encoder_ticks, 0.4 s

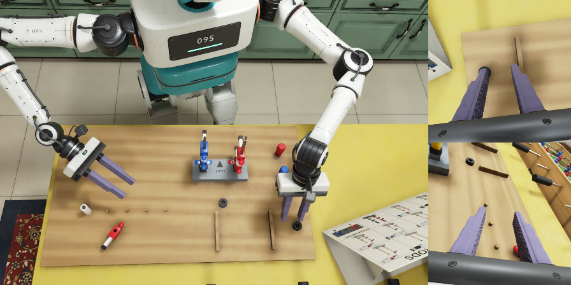R joints 69 108 -105 125 0 20 -139, 394 -321 111, 69 60 -42, 73 -58 37, 46. L joints 87 28 -87 79 -105 73 37, 626 116 109, 35 -11 -93, -28 -96 0, 38. Torso joints 294. Base. Camera 766 -221 1103, -39 18 -90, 32 95 5
2835,3282,858,3466,2048,2277,462,46,3041,2361,1053,2951,850,2882,2470,38,294,0,0,2048

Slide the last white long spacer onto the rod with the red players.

2720,3215,1079,3214,1814,2598,588,46,3041,2361,1053,2951,849,2882,2470,38,294,0,0,2048
